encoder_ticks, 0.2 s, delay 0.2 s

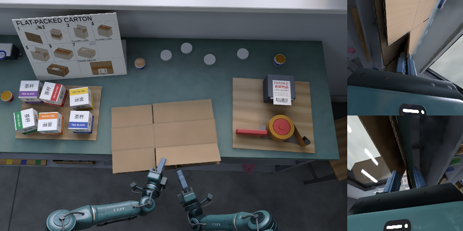R joints 49 25 -124 81 -58 -76 49, 474 -94 10, 95 30 -4, -4 -1 -100, 40. L joints 60 17 -111 86 -20 -54 28, 526 -28 47, 83 -35 -43, 46 0 89, 3. Torso joints 492. Base. Camera 340 -59 1265, 30 -2 -95, -7 -100 0
2608,2337,635,2971,1390,1185,2606,40,2726,2237,783,3030,1826,1438,2370,3,492,0,0,2048

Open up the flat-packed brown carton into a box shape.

2599,2303,657,2874,1318,1251,2674,40,2793,2244,785,3054,2032,1491,2299,0,491,0,0,2048
